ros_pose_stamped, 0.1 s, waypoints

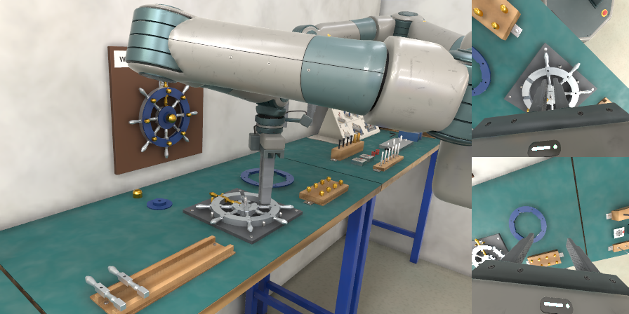R 608 -177 958, 0 0 -100, -36 -93 0, 87. L 478 134 831, 0 0 -100, -77 64 0, 16. Base. Camera -37 809 1186, 65 -71 -29, -73 -68 4
right_pose: {position: {x: 0.6075, y: -0.1769, z: 0.9575}, orientation: {x: -0.983, y: 0.185, z: 0.000, w: 0.002}}
right_gripper: {position: 0.0867}
left_pose: {position: {x: 0.4777, y: 0.1343, z: 0.8305}, orientation: {x: 0.427, y: -0.904, z: 0.000, w: 0.001}}
left_gripper: {position: 0.0160}
base: {forward: 0.0000, left: 0.0000, turn_left: 0.000}

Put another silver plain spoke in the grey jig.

right_pose: {position: {x: 0.6073, y: -0.1757, z: 0.9579}, orientation: {x: -0.984, y: 0.177, z: -0.002, w: 0.001}}
left_pose: {position: {x: 0.4711, y: 0.1838, z: 0.8543}, orientation: {x: 0.554, y: -0.833, z: 0.001, w: 0.001}}
base: {forward: -0.0001, left: -0.0001, turn_left: 0.000}
